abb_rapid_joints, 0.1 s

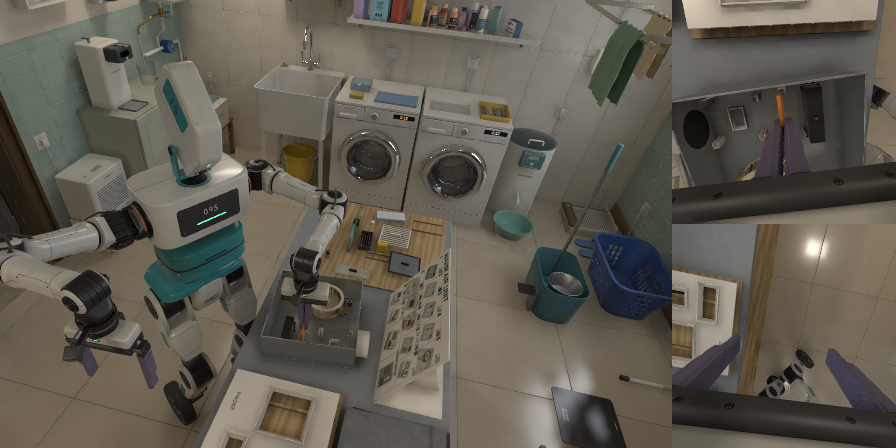R joints 141 59 -126 86 -67 101 -104, 449 -409 270, 0 0 -100, -82 -58 0, 128. L joints 89 18 -84 80 -91 95 11, 508 63 102, 0 0 -100, -78 -62 0, 4. Torso joints 361. Base. Camera 1095 -477 1105, -53 58 -61, 70 71 7
T_ROB_R: MoveAbsJ [141.0,58.7,-126.4,86.0,-66.8,100.9,-104.1], vmax, fine, tool0;
T_ROB_R: g_MoveTo 128.0;
T_ROB_L: MoveAbsJ [89.3,17.9,-84.3,79.9,-91.4,95.4,10.5], vmax, fine, tool0;
T_ROB_L: g_MoveTo 3.7;
Set_torso [361.0];
Set_base [0.0,0.0,0.0];

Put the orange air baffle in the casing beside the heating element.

T_ROB_L: MoveAbsJ [89.1,18.1,-84.4,80.2,-91.5,95.2,10.7], vmax, fine, tool0;
T_ROB_L: g_MoveTo 0.5;
